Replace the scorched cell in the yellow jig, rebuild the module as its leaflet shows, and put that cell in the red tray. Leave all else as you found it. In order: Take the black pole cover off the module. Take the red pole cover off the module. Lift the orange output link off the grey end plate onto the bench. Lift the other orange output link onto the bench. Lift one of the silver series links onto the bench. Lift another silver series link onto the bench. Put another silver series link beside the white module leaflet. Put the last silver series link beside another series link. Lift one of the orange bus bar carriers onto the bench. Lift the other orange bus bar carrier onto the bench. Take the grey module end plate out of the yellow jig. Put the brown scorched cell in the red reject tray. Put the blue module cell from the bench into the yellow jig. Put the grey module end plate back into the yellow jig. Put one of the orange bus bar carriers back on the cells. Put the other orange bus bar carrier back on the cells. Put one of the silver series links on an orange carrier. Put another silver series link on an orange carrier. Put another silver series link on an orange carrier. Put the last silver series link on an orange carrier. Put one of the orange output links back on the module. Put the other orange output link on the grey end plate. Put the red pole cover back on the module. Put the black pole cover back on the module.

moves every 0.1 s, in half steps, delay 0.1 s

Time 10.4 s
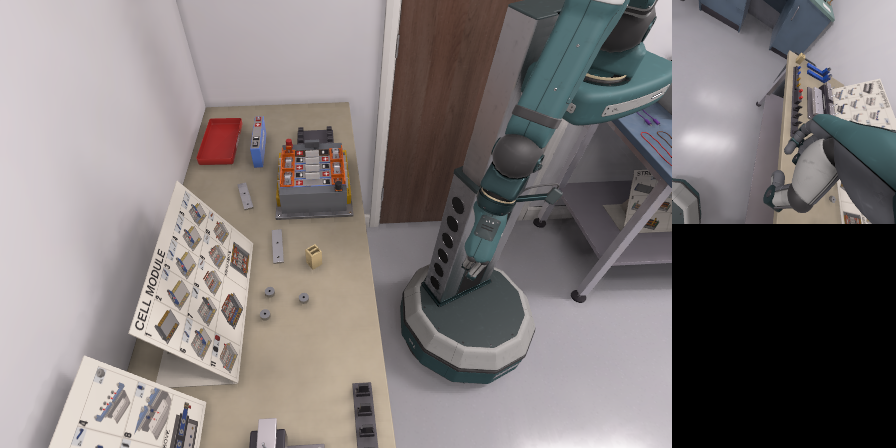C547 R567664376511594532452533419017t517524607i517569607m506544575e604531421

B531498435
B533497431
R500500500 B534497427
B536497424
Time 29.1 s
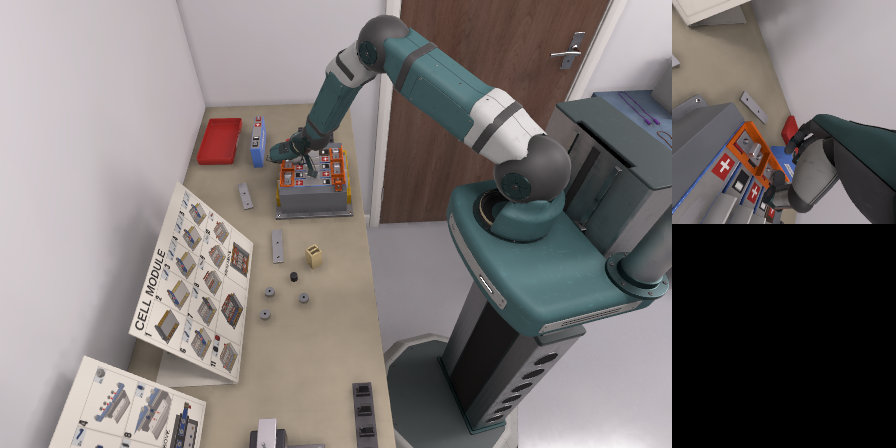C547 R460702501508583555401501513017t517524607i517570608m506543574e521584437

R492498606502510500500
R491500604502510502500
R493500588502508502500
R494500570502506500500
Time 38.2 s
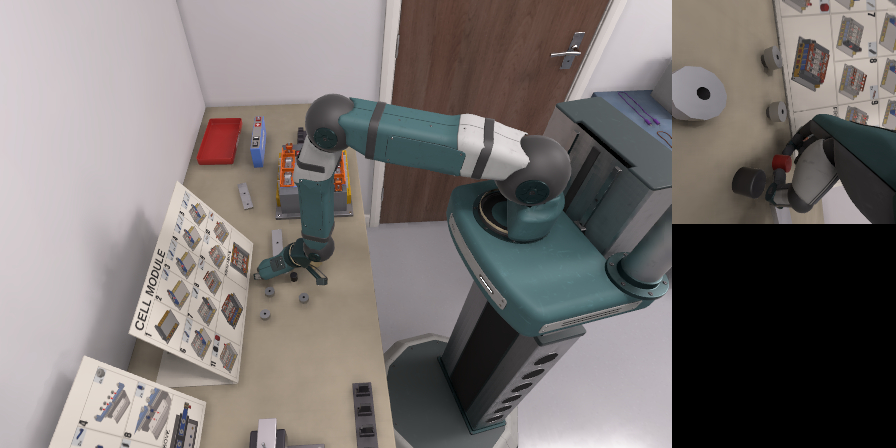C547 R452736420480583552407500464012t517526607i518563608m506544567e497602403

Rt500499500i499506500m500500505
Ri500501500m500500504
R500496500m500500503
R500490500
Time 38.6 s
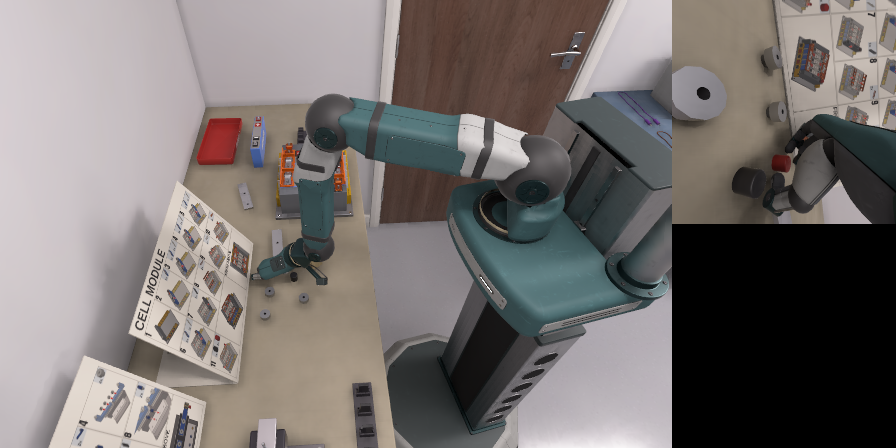C547 R452736420480583552407500464021t516522606i517572608m506543572e497602403

R500482500
R500476500
R500474500
R500476500
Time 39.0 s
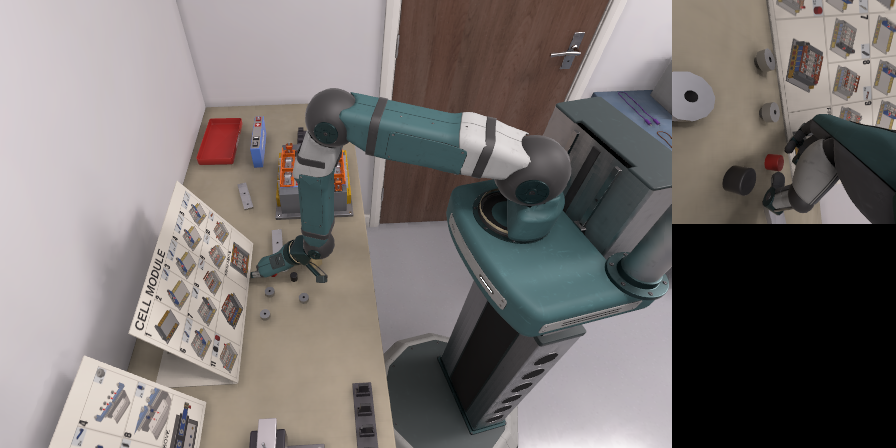C547 R452732420480583552407500464020t516522606i517571608m506543574e498599403

R498480500
R500488500
R500492500
hold
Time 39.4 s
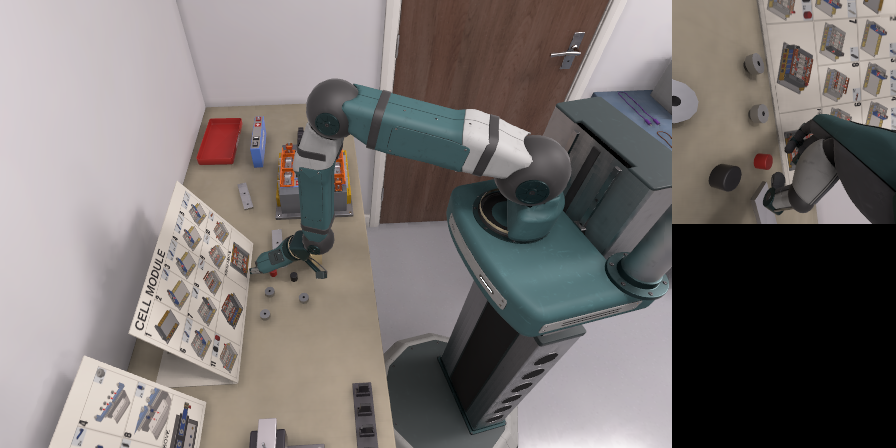C547 R452728420480583552407500464020t516522606i517571608m506543574e498595403

hold
hold
R501482508498504500500t501511500i501490500
R503460518494510503500t500503499i500496499
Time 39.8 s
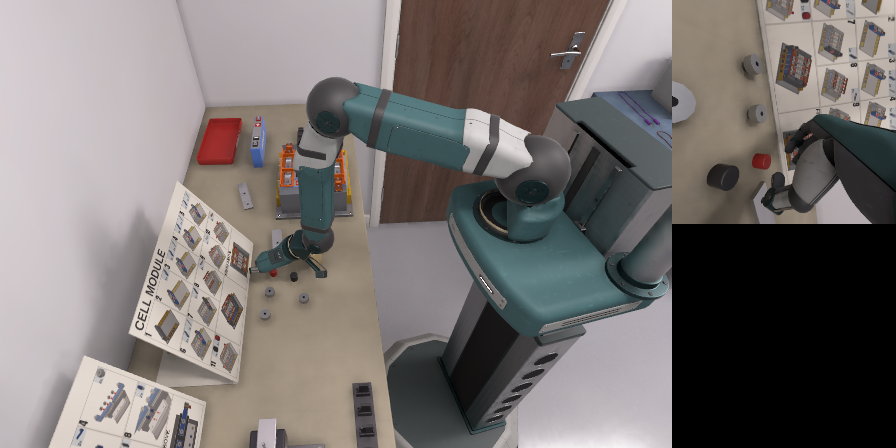C547 R452727420480583552406500465017t517525607i517569608m506543574e499593403

R503444534488518504500t500502500i500496500
R503438548484524504500t500502500i500498499
R505446558483528507500t500503498i501492497m500500498
R505460562483530507500t501501500i501496500m500500501
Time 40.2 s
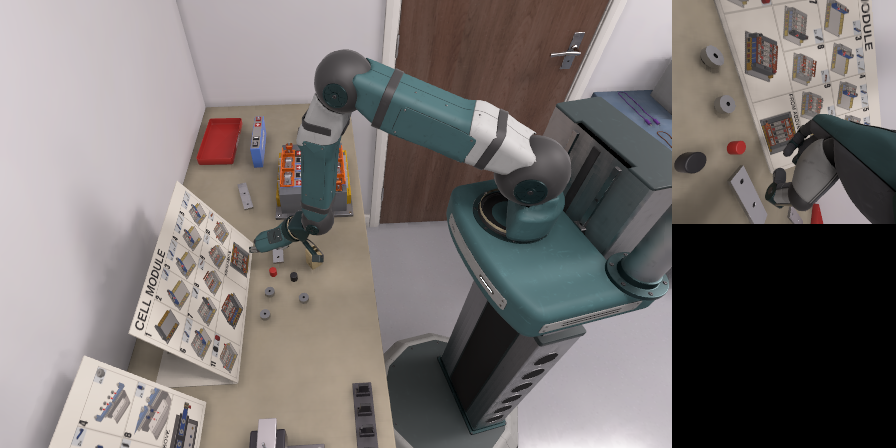C547 R453715429485587546402494481009t517529606i518563607m506543573e504582408

R505472564483532507500t501503500i500498501m500500501
R505480564483532507500
R505482564483532509500t500503499i500496499m500500499
R505482564483530509500t501507497i502491496m500500497
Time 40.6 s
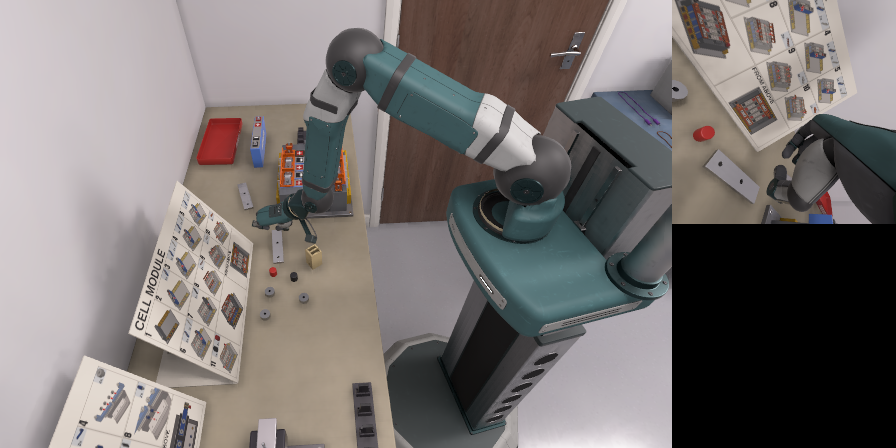C547 R453710440490592538401488502006t518532606i518561608m506543574e507579413

R507482564483530509500t500501500i500499500m500501500
R508482566483530511500t500499502i499504502
R508482566483530511500m500500502
R508482566483530511500
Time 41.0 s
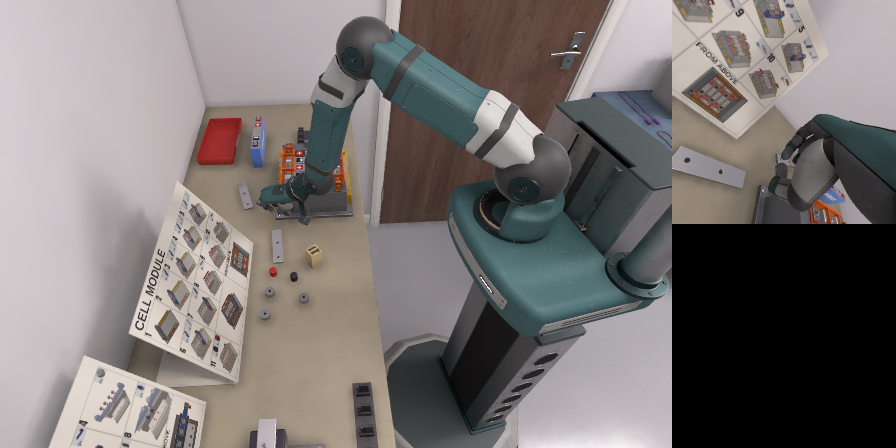C547 R455707453491595528405483526003t518534606i518560608m506544574e511577419

R508482566483530511500
R508482566484530513500
R510482565484530513500
R510484567484530513500
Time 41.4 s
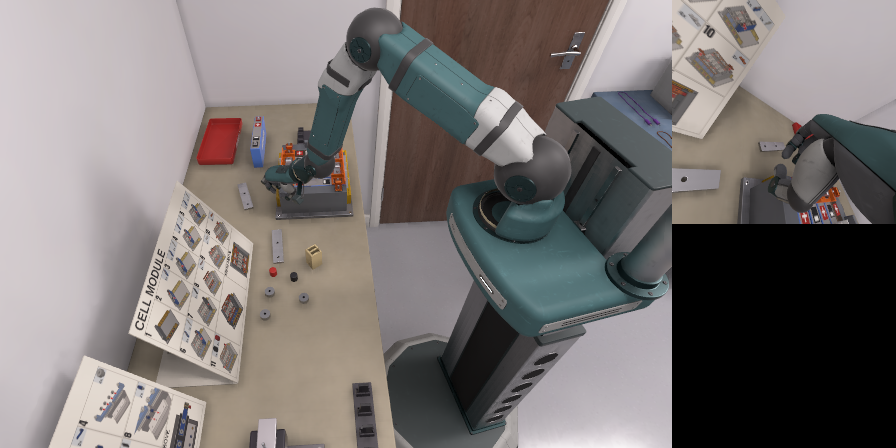C547 R456703466488598518415480549004t518533607i518561608m506543574e515576425

R508488568484530513500
R510492567484530515500
R512496565484530515500
R510500567486530514500
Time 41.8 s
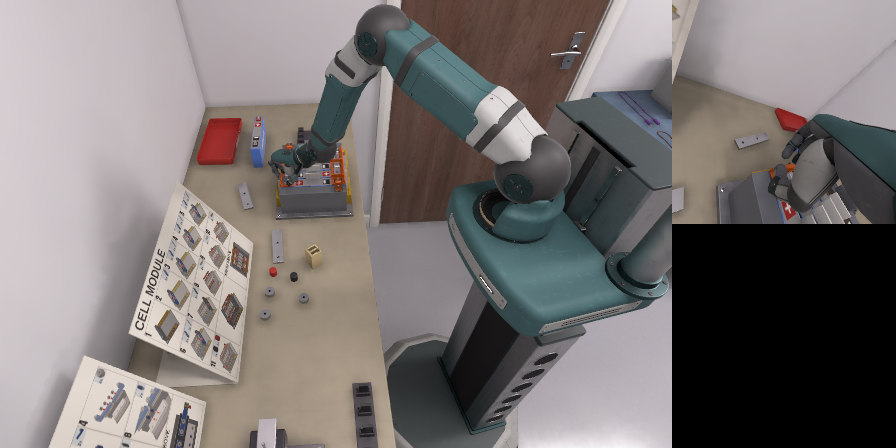C547 R457701479481598509430480569004t518533607i518561608m506543574e519577431

R510500569486530514500
R510500567486528514500
R510502567486528514500
R512500569486530516500
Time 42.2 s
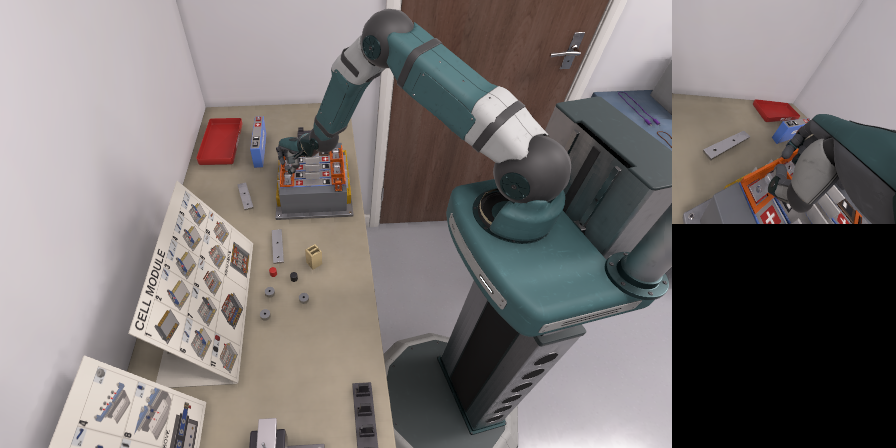C547 R458701495471596502451483586004t518533607i518561608m506543574e523582438

R512500569487530518500
R512502569486530516500
R512502569486528516500
R510502569487528518500
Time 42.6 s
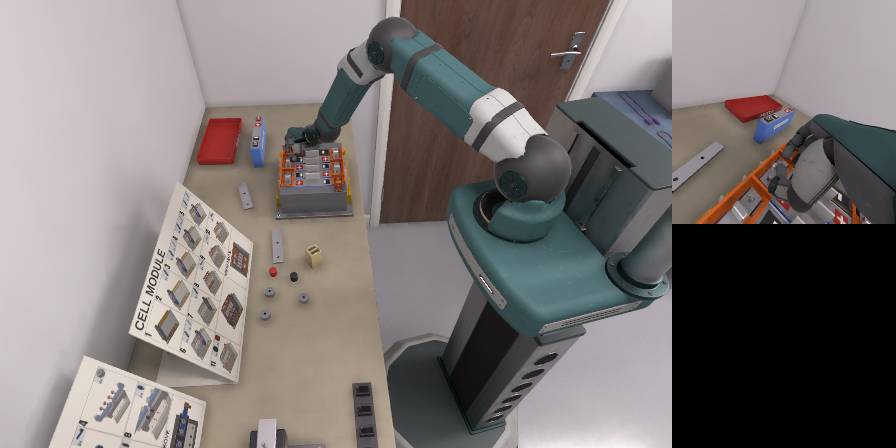C547 R460701508461592500471488595004t518533607i518561608m506543574e525586442

R512502569487530518500
R512502569487528518500
R512502567489526518500
R511506559490524516500
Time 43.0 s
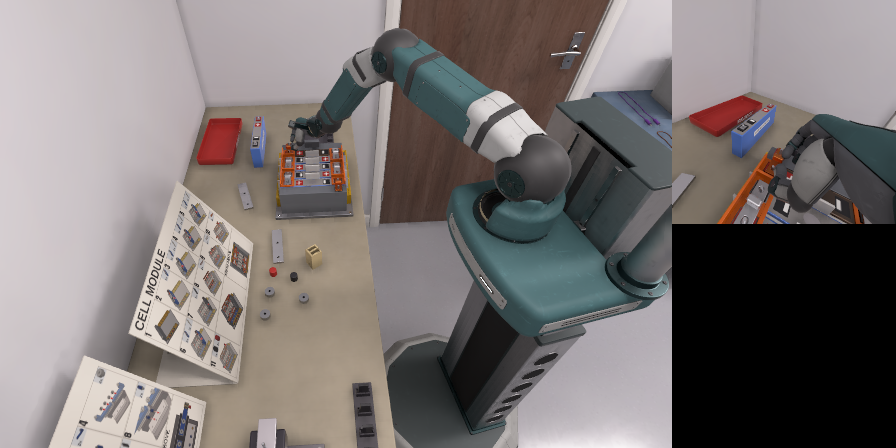C547 R461702522449586500492496600004t518533607i518561608m506543574e528593446

R510514541494516511500
R505522519497508505500
R503520508
R502516502
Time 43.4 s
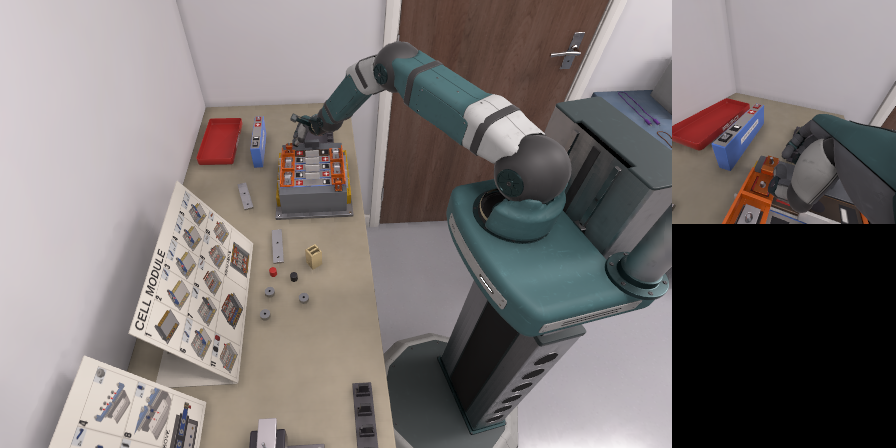C547 R462705529444583501502501600004t518533607i518561608m506543574e530600449

R502508502
hold
hold
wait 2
R488506500500500502500
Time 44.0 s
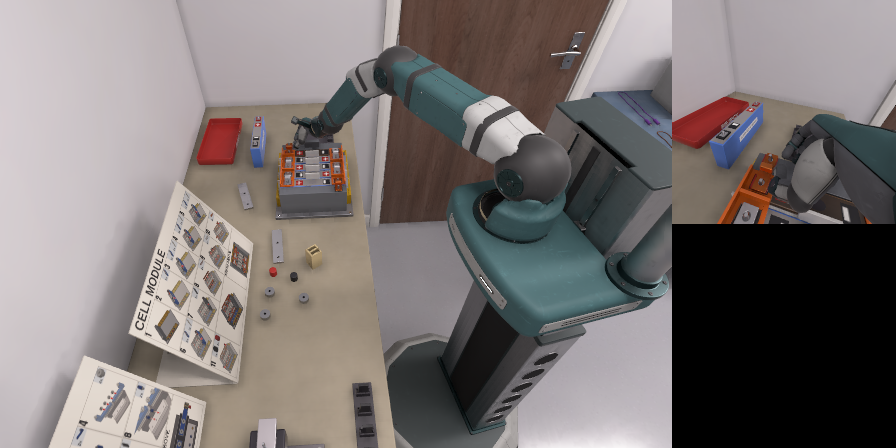C547 R462706530444583501502500600004t518533607i518561608m506543574e530602449

R478514501500498502500
R478520501
R484520500500498500500
R492516501
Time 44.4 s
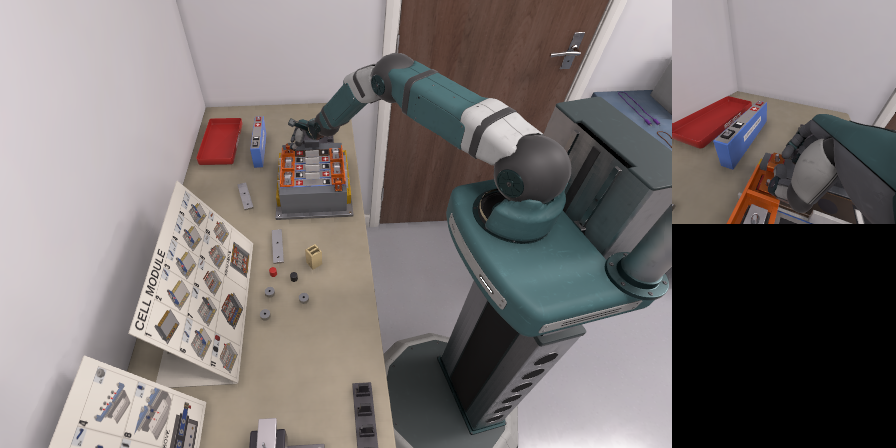C547 R459709530443582501501500600004t518533607i518561608m506543574e529607449

R498512500
R500508500
hold
hold
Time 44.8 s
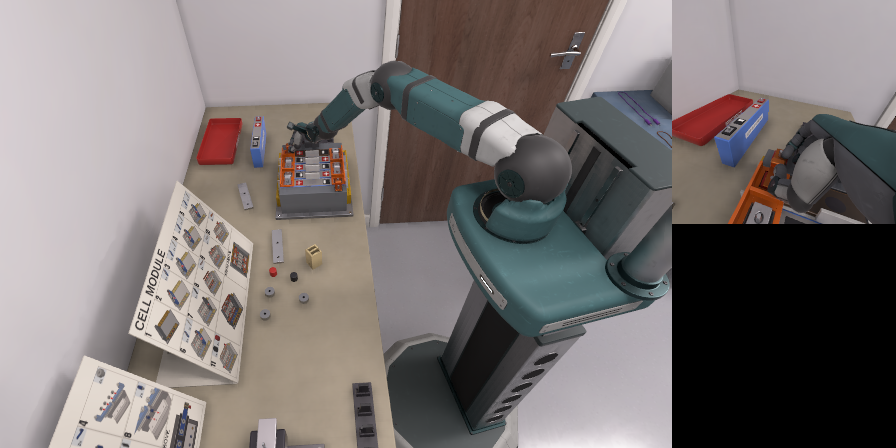C547 R458711530443582500501500600004t518533607i518561608m506543574e529610449

Rt500506499i501495500
R500502500
Rt499500500i500495500
Ri500500499
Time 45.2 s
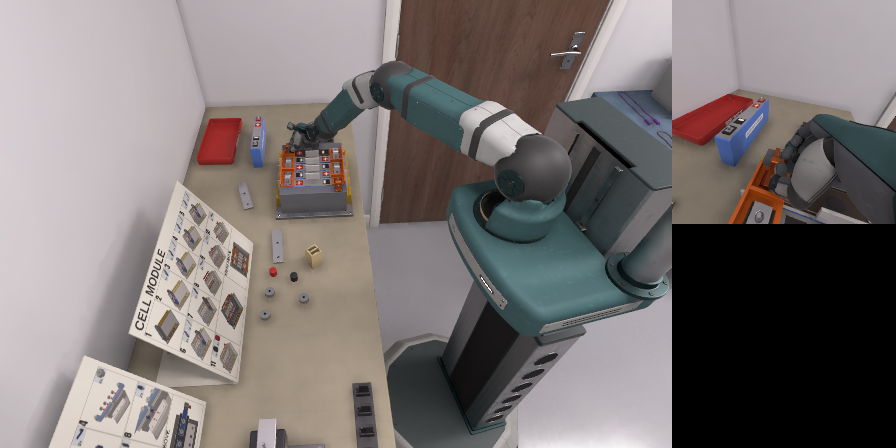C547 R458711530443582500501500600000t518536607i519557608m506543574e529610449

Rt500501498i500498498m500500499
R500500500t501505497i501496498m500500497
hold
Rm500500497
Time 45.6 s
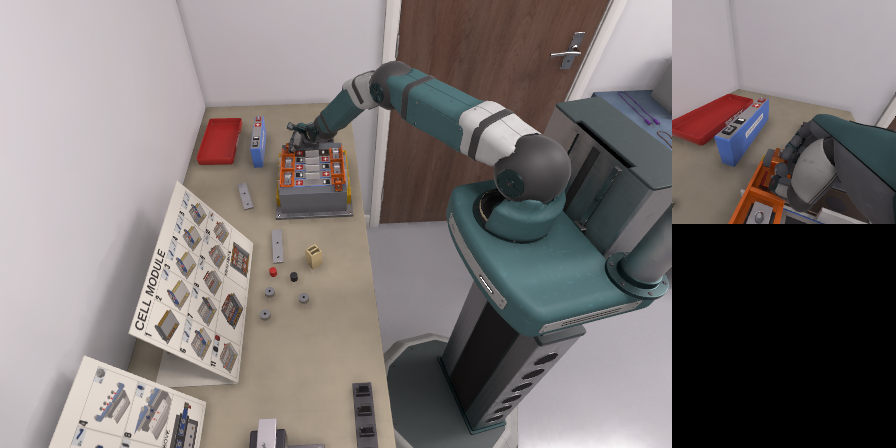C547 R458712530443582500501500600000t518535606i519557607m506543572e529610449

Rt500505498i500496498m500500497
R500498500m500500497
R500492500i501496498m500500497
R500484500m500500497
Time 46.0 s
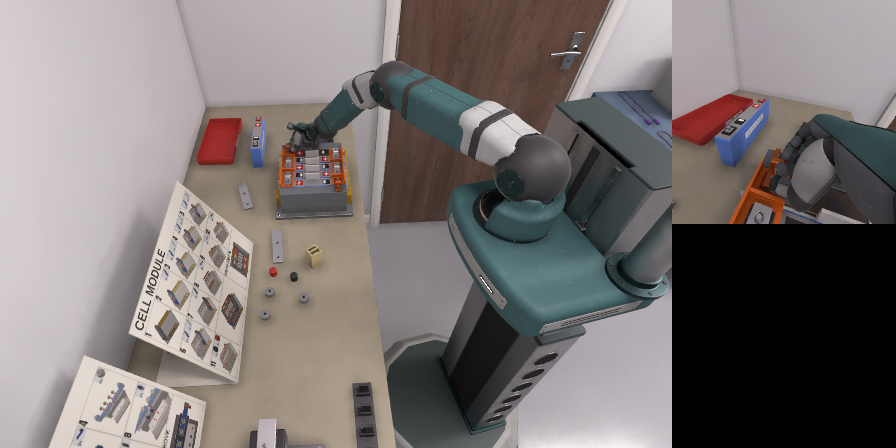C547 R458711530443582500501500600000t518535606i519556608m506543569e529610449

R500476500
R500470500m500500497
R500470498
R500474498
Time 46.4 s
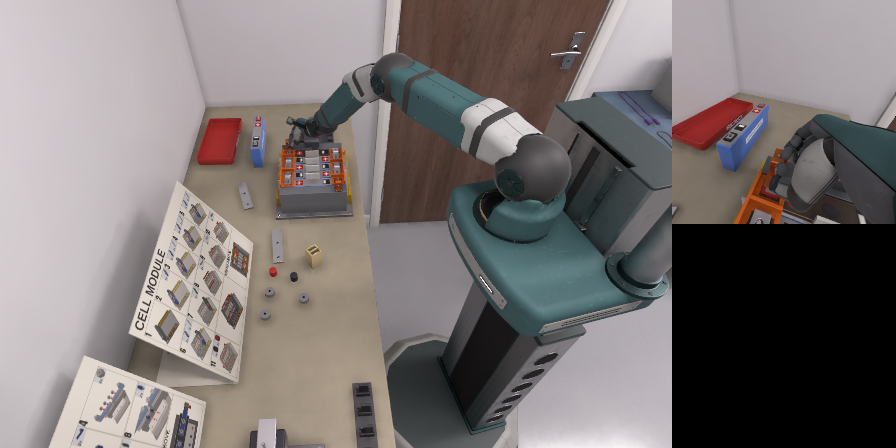C547 R458706530443582501501500600000t518535606i519557608m506544565e529606449

R498482500m500501498
R498488500
R500494500
hold
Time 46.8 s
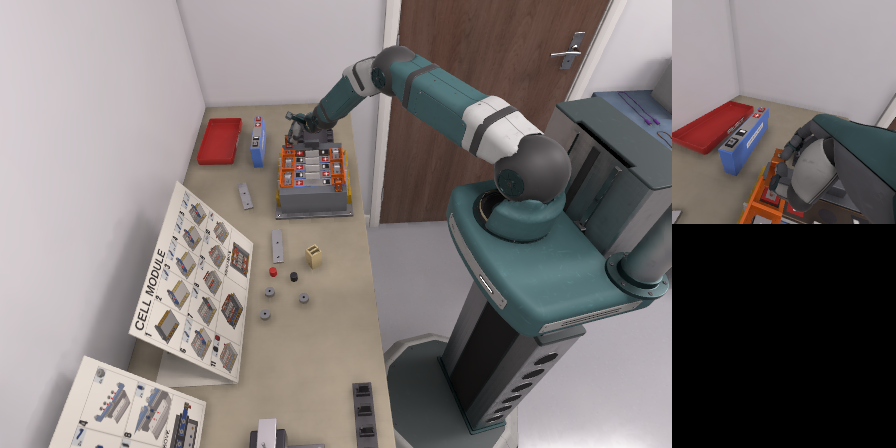C547 R458703530443582500501500600000t518535606i519557608m506544563e529602448

R500498500
hold
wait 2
R507492481
R514486459500498500500
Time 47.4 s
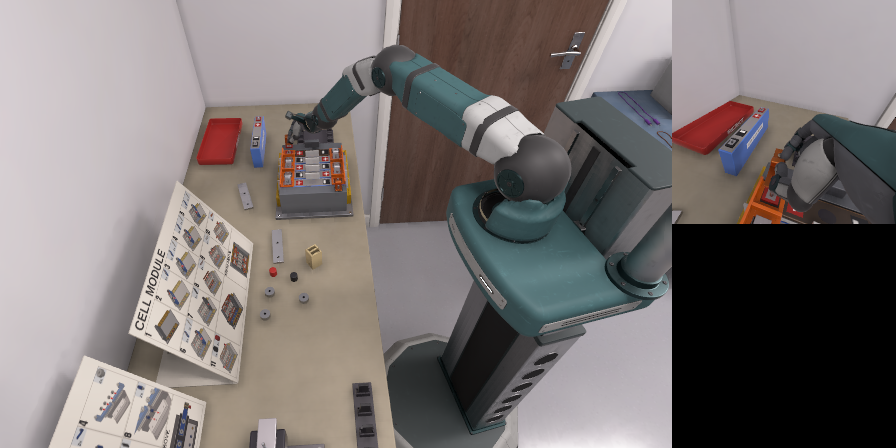C547 R458702530443582500501500600000t518535606i519557608m506545563e529602448

R521488434500496500500
R526496415500494500500
R530500403500494500500
R530502401500494500500
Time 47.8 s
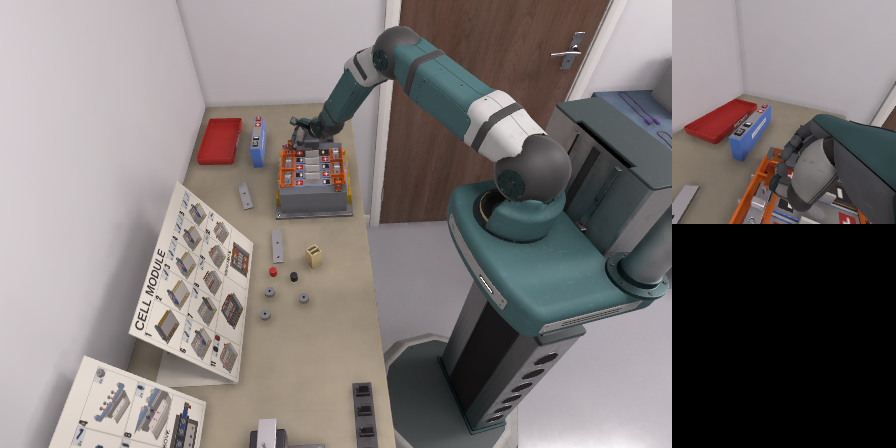C547 R462700517443582500499500600000t518535606i519557608m506545563e529590446

R529502399500494500500
R529500397498492498500
R529500397498492498500
R529502397500492500500
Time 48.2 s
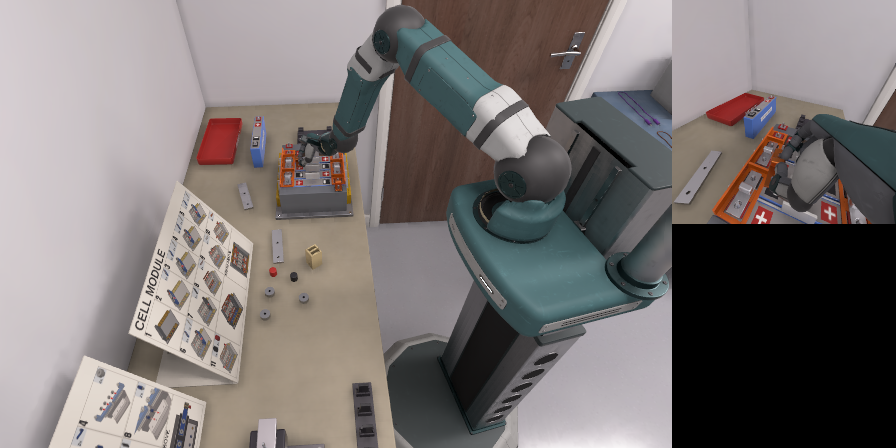C547 R469701497443582497494500600000t518535606i519556608m506545563e528580441

R529502397500492500500
R527506397498490500500
R524520405498490500500
R522540416500492500500
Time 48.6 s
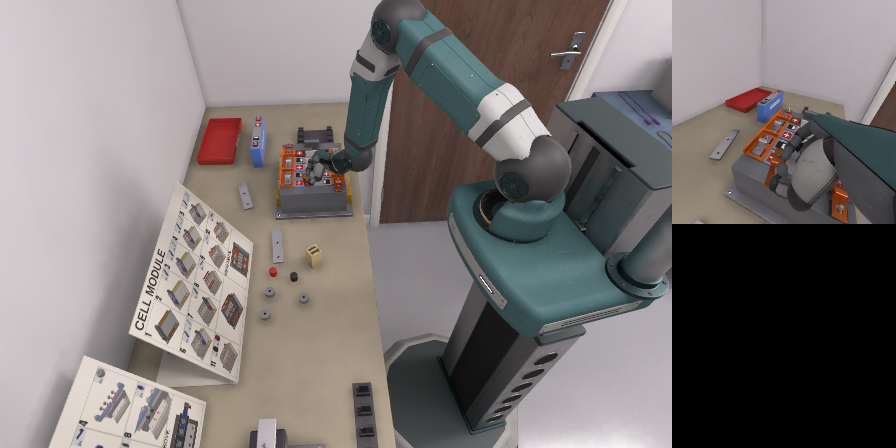C547 R477701475444582494488499599000t518535606i519556608m506545563e526574436

R517566437500494500500
R509588454498494500500
R507598467t501505498
R506594475500496500500
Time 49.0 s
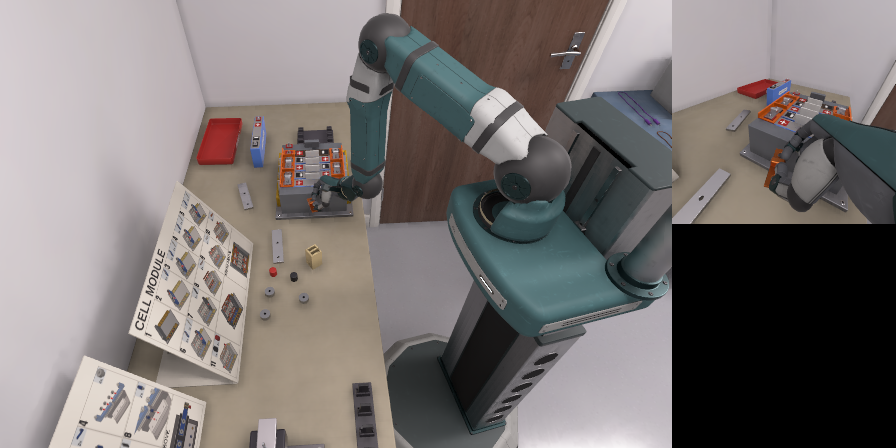C547 R481714461444582491483500599000t518535606i519557608m506545563e520584436

R506578483
R505560491
R501544496
R500532500
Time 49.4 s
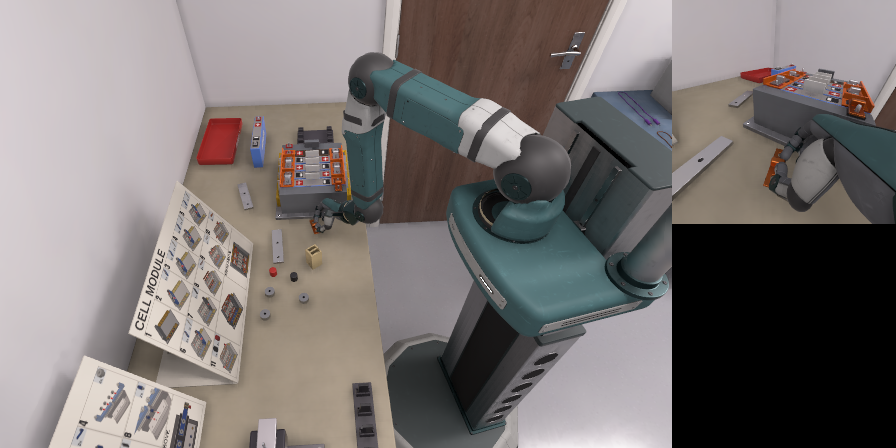C547 R482731457444582490481500598000t518536606i519557608m506545563e517602437

R500520502
R502512502
R500506502
hold
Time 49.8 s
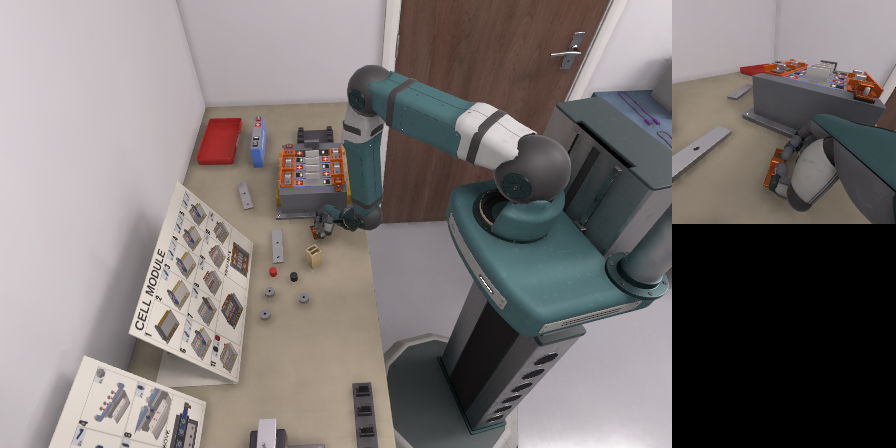C547 R482736457444582490481500598000t518536606i519557608m506545563e516607438

hold
hold
Rt501502499i500498499
Rt501500500i500499500
Rt500498500i500502500
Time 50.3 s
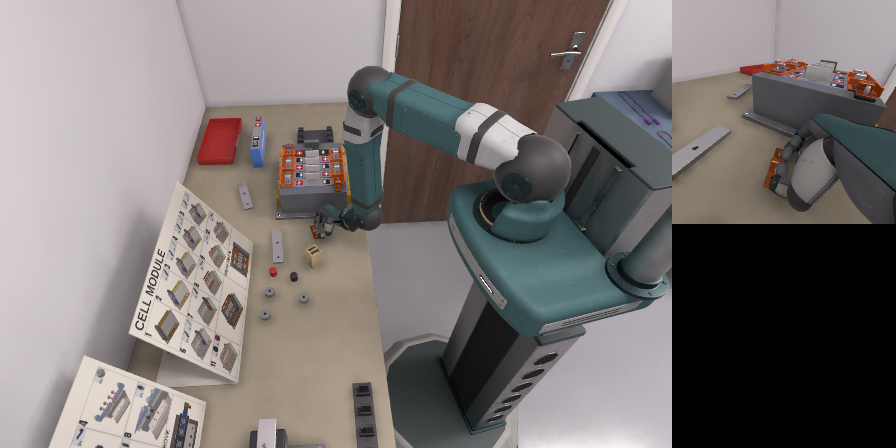C547 R482737457444582490482500598000t518535606i519557608m506545563e516607438

Rt500496502i500504500
Rt499495499i499509500m500499503
Rt499494500m500499506
Rt499496499m500500507
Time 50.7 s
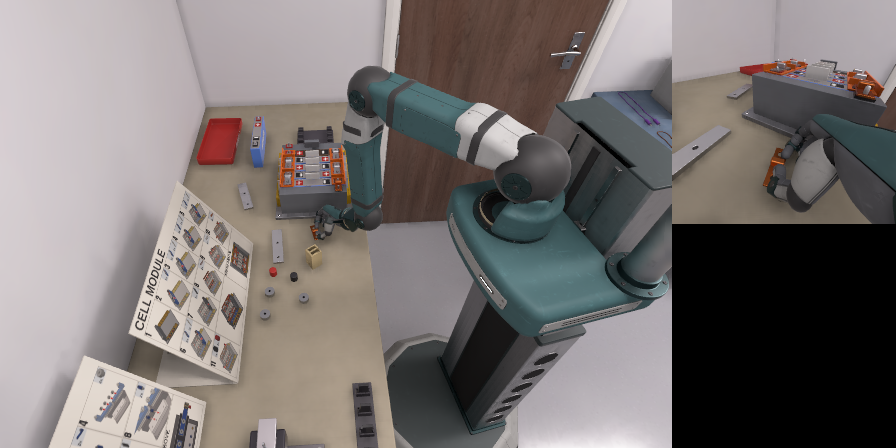C547 R482737457444582490482500598008t518531606i518563608m506544565e516607438

Rm500500506
R500496500m500500505
R500488500m500500504
R504482499
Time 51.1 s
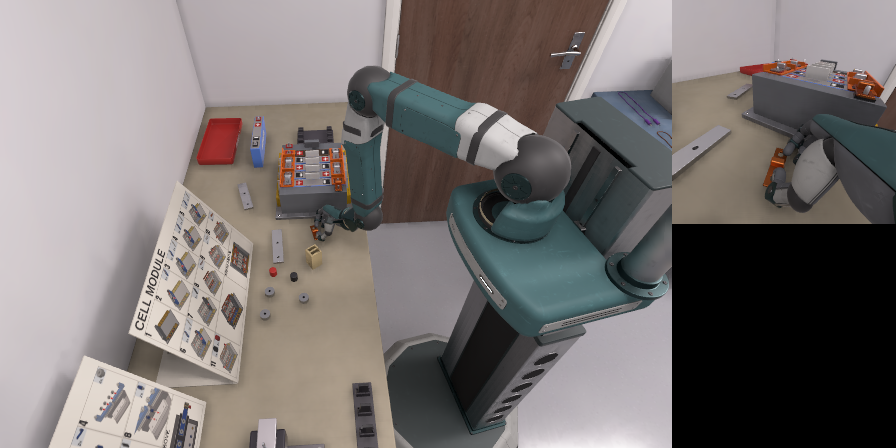C547 R482736457444582490482500598012t517528606i518566608m506543572e516607438

R510480501500502500500
R516482502
R517486504500504500500
R514490502
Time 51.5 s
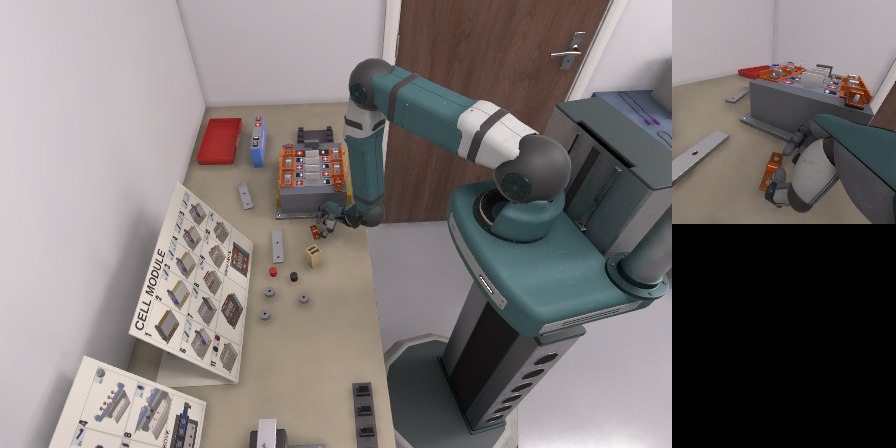C547 R484732458444582490483500598012t517528606i518566608m506544574e517603438

R510494501500502500500
R506496501
hold
hold
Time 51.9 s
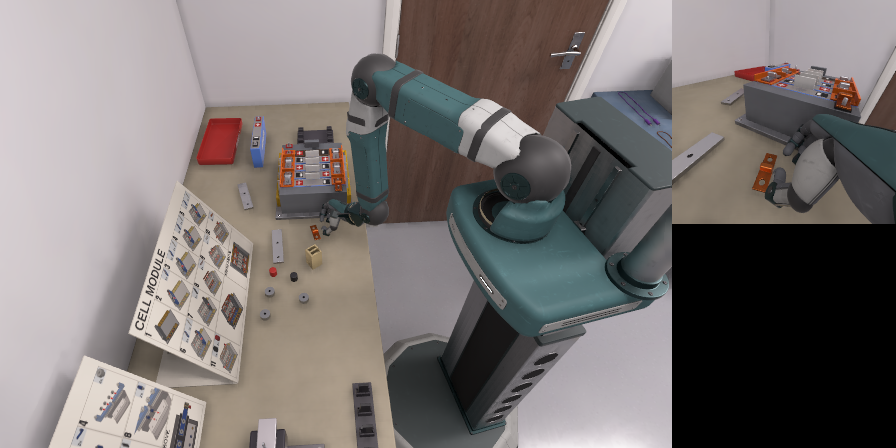C547 R486731458444582491484500599012t517528606i518566608m506544574e518602439

hold
R500482500t500504501i500495500
R500462500
R500444500t500504500
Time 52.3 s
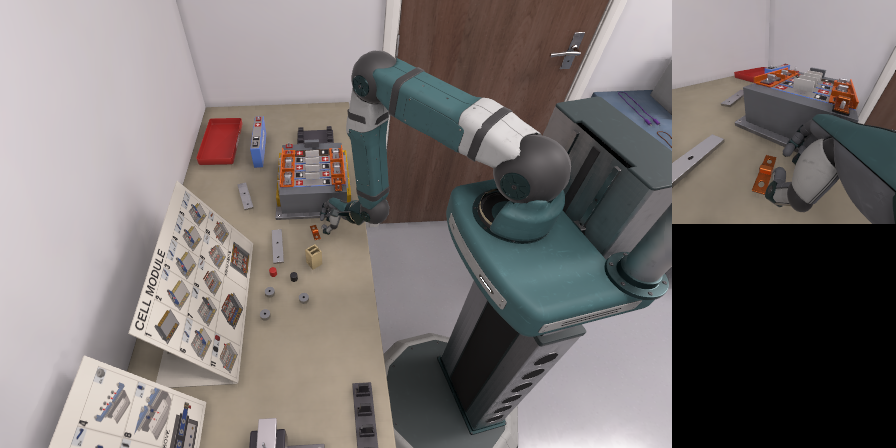C547 R486728458444582491484500599009t517529607i518564608m506544574e518600439

R500432500t500499499i500499499
R500426500t501502498i501496498m500500498
R502426502t500498500i500499500m499500500
R511426517500504498500t500502499i500496499m500500499
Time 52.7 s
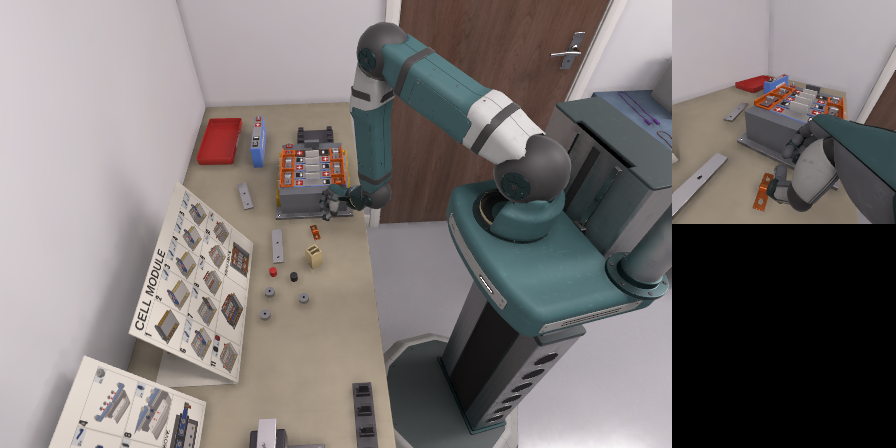C547 R486714458444582492484500599005t518532605i518560607m506544573e521586437

R524432537500508498500t500500501i500500501m500500501
R537454557499512496500t500503499i500498499m500500499
R549478574499516494500t500501501i500502501m500500501
R552494579501516494500
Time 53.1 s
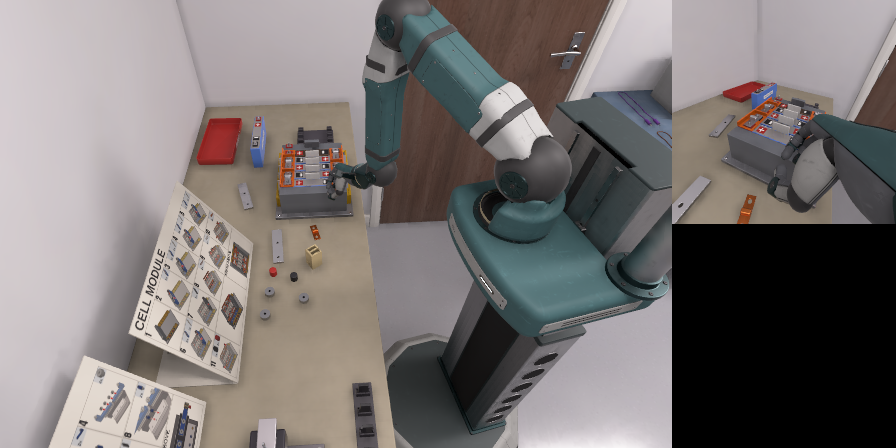C547 R494702470446584496493500600003t518533606i518559607m506543573e531571439

R552500577501516494500
R544502564499512494500
R533506548499510496500
R523514529
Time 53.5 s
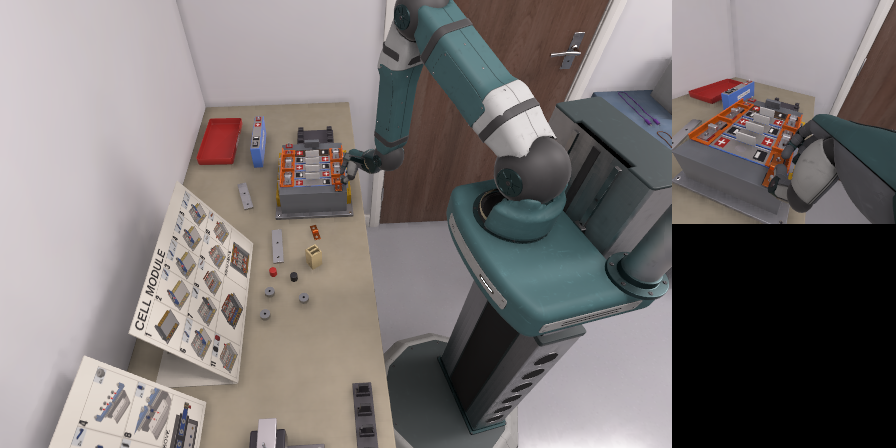C547 R502702482449586500502500600004t518533606i518560608m506543574e537571443

R512520514
R505520505
R502514502
R502506502500500500500
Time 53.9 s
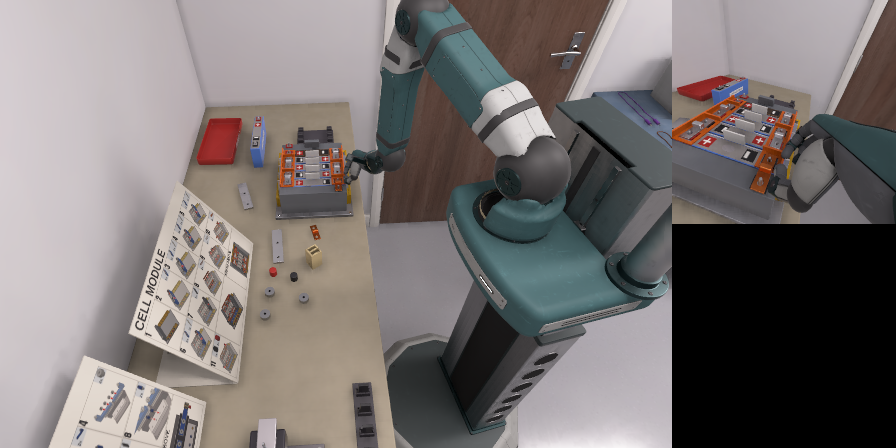C547 R504706485449586502504500600004t518533606i518560608m506543574e538574446

hold
R500500500
hold
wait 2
R488506500500498500500
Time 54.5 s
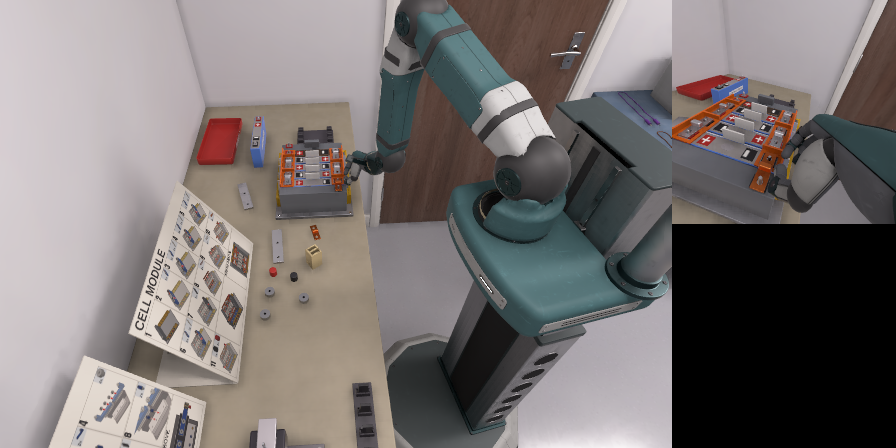C547 R504706485449586502504500600004t518533606i518560608m506543574e538575446

R478514501500496500500
R478520499500496500500
R484520500500496500500
R492516501
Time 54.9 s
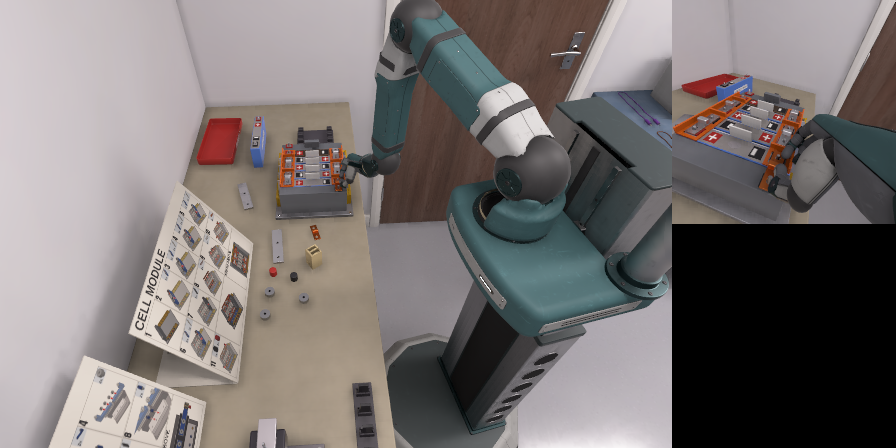C547 R500710485450586500501500600004t518533606i518560608m506543574e536578446

R498512500
hold
hold
R500504500t500498501
hold
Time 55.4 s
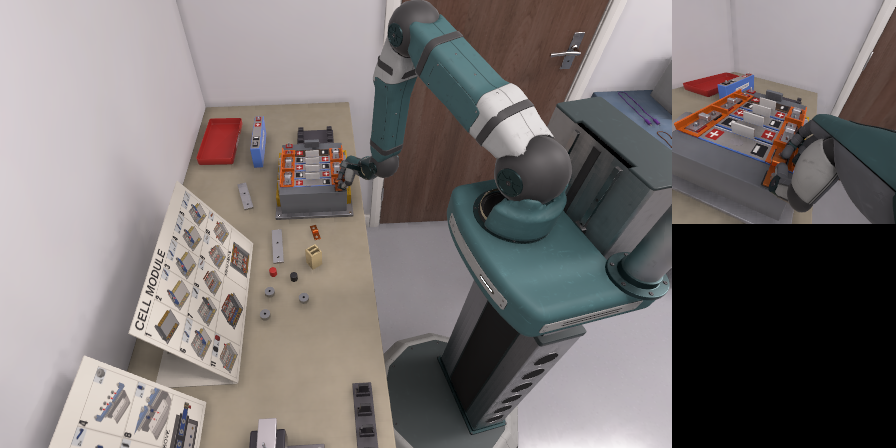C547 R499711485449586500501500600002t518535605i518560608m506543574e535580447

Rt500503502i500495500
R500502502t500503502
Rt500500502i500495500
R500502502t501498500i500499499
R500502502t501501498i501497497m500500498
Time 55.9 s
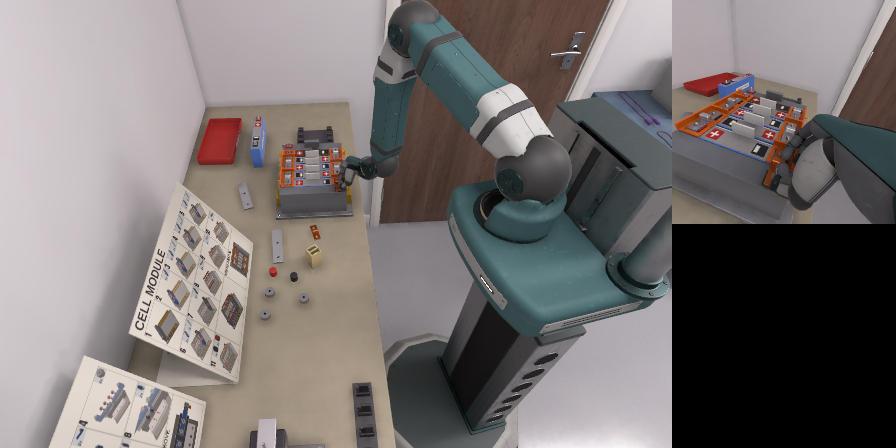C547 R499711485449586500501500600000t517536606i518558609m506543574e535580447

Rt502503498i501496497m500500497
Rm500500497
Ri501495498m500500497
Rm500500497
Rt501504499m500500497
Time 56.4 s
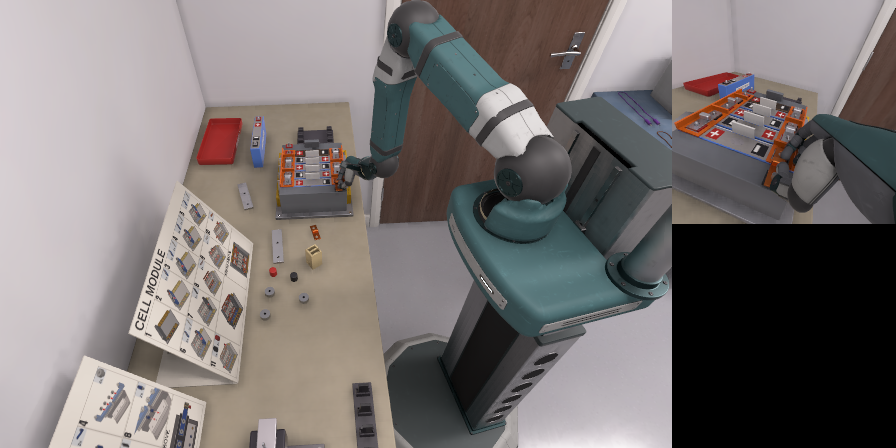C547 R499711485450586500500500600000t517536605i519557608m506544570e535580447

Rm500500497
R500492502
R500484502m500500497
R500476500t501503499i500496498m500500497
